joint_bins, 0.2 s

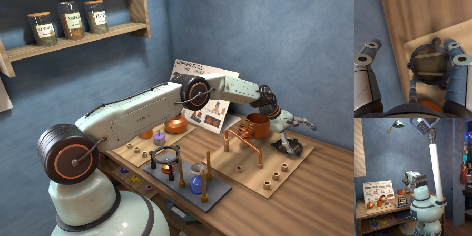R joints 99 80 38 -31 38 -115, -274 -789 840, -50 -39 -77, 60 48 -63, 140, tips 0 -78 147, 67 39 147, -68 39 147. Torso joints 274. Base. Camera -579 149 1472, 64 -59 -49, -71 -70 -8

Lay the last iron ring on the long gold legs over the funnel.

128 130 127 127 128 129 251 128 128 128 128 128 128 128 128 128 128 128 128 128
